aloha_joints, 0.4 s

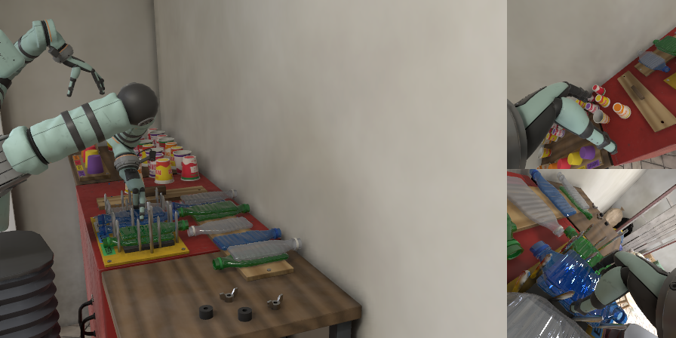R joints 116 42 -103 111 -114 124 -37, 400 -133 62, 0 0 -100, -19 -98 0, 46, tips 13 0 105, 12 80 106, 5 38 53. L joints 116 92 -56 120 141 -118 98, 398 250 341, 0 0 -100, -100 0 0, 81, tips 13 10 103, 18 -89 104, 3 -90 105. Torso joints 221. Base. Camera -54 -1397 506, 52 82 -25, 84 -54 -2
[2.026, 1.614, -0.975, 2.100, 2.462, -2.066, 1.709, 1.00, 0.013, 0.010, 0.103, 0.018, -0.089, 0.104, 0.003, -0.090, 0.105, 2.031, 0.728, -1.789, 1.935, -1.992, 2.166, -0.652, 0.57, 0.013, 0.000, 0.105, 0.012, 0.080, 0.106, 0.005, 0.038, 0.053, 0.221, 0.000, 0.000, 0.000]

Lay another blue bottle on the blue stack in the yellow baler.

[2.025, 1.613, -0.976, 2.099, 2.461, -2.066, 1.708, 1.00, 0.013, 0.010, 0.103, 0.018, -0.089, 0.104, 0.003, -0.090, 0.105, 2.028, 0.725, -1.789, 1.932, -1.994, 2.163, -0.649, 0.56, 0.013, 0.000, 0.105, 0.012, 0.080, 0.106, 0.005, 0.037, 0.053, 0.221, 0.000, 0.000, 0.000]
